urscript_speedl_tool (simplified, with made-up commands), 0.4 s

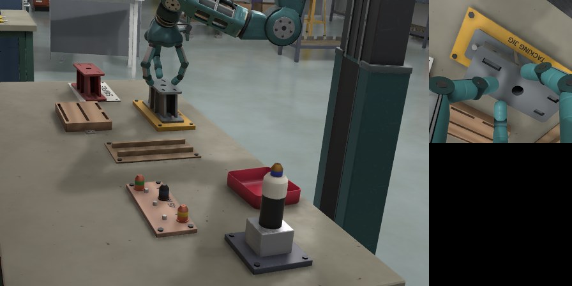R -114 361 1506, -3 100 8, 38 8 -92, 40, tips 0 -12 145, 32 18 153, -32 18 153. Base. Camera 461, 3 33 94, 100 -8 0

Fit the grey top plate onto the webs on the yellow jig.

speedl(in_tool([0.001, 0.000, 0.006, 0.00, 0.00, 0.00]), a=5)
rq_move(211)
set_thumb([0.000, 0.000, 0.000])
set_index([0.000, 0.000, 0.000])
set_middle([0.000, 0.000, 0.000])
set_base([0.000, 0.000, 0.000])
